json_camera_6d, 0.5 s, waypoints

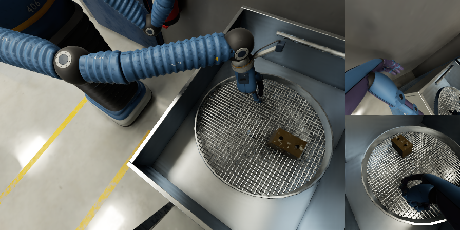R 327 -130 646, 65 -16 74, -3 97 24, 0, tips 35 90 107, 29 118 142, 6 31 67, -9 29 61. L 227 -525 618, 37 92 12, -80 39 -47, 116, tips 15 27 139, 23 -111 142, 6 -111 142, -11 -111 137. Camera 665, -17 -33 -93
{"right": {"position": [0.327, -0.130, 0.646], "rotation": [0.757, 0.174, -0.629, -0.028, 0.972, 0.235], "gripper": 0.000, "thumb": [0.035, 0.090, 0.107], "index": [0.029, 0.118, 0.142], "middle": [0.006, 0.031, 0.067], "ring": [-0.009, 0.029, 0.061]}, "left": {"position": [0.227, -0.525, 0.618], "rotation": [0.475, -0.076, -0.877, -0.797, 0.386, -0.465], "gripper": 0.116, "thumb": [0.015, 0.027, 0.139], "index": [0.023, -0.111, 0.142], "middle": [0.006, -0.111, 0.142], "ring": [-0.011, -0.111, 0.137]}}

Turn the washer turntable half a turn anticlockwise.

{"right": {"position": [0.324, -0.130, 0.645], "rotation": [0.757, 0.175, -0.629, -0.028, 0.971, 0.235], "gripper": 0.000, "thumb": [0.035, 0.089, 0.107], "index": [0.029, 0.118, 0.142], "middle": [0.006, 0.031, 0.068], "ring": [-0.009, 0.029, 0.061]}, "left": {"position": [0.228, -0.525, 0.618], "rotation": [0.475, -0.075, -0.877, -0.797, 0.386, -0.464], "gripper": 0.116, "thumb": [0.015, 0.027, 0.139], "index": [0.023, -0.111, 0.142], "middle": [0.006, -0.111, 0.142], "ring": [-0.011, -0.111, 0.137]}}
